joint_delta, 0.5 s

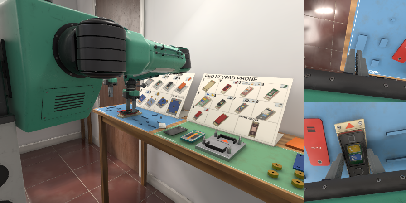R joints 89 2 -103 80 -89 77 89, 565 110 36, 0 0 -100, -18 -98 0, 49. L joints 81 55 -82 93 85 -90 29, 623 358 88, 0 -1 -100, -14 -99 1, 3. Torso joints 575. Base. Camera -192 -579 305, 80 56 -21, 58 -82 3

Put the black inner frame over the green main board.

R498500499499499499500497 L500500500500500500500503 B500500500
